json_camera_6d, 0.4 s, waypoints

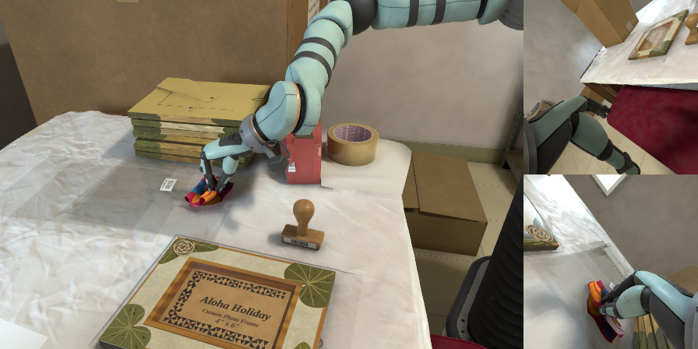R -81 20 709, -18 78 60, -97 -25 3, 0, tips 13 34 106, 19 44 106, 2 40 105. L 400 47 464, 2 85 53, 60 -43 67, 81, tips 13 10 103, 18 -89 104, 3 -89 105. Camera 418, -2 -85 -53
{"right": {"position": [-0.081, 0.020, 0.709], "rotation": [-0.176, 0.579, -0.796, -0.967, -0.252, 0.031], "gripper": 0.000, "thumb": [0.013, 0.034, 0.106], "index": [0.019, 0.044, 0.106], "middle": [0.002, 0.040, 0.105]}, "left": {"position": [0.400, 0.047, 0.464], "rotation": [-0.796, -0.311, 0.519, 0.605, -0.431, 0.669], "gripper": 0.081, "thumb": [0.013, 0.010, 0.103], "index": [0.018, -0.089, 0.104], "middle": [0.003, -0.089, 0.105]}}

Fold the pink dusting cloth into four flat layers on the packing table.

{"right": {"position": [-0.075, 0.019, 0.706], "rotation": [-0.173, 0.568, -0.805, -0.975, -0.213, 0.060], "gripper": 0.047, "thumb": [0.013, 0.007, 0.104], "index": [0.018, 0.069, 0.105], "middle": [0.004, 0.070, 0.105]}, "left": {"position": [0.400, 0.047, 0.464], "rotation": [-0.796, -0.311, 0.519, 0.605, -0.432, 0.669], "gripper": 0.081, "thumb": [0.013, 0.010, 0.103], "index": [0.018, -0.089, 0.104], "middle": [0.003, -0.089, 0.105]}}
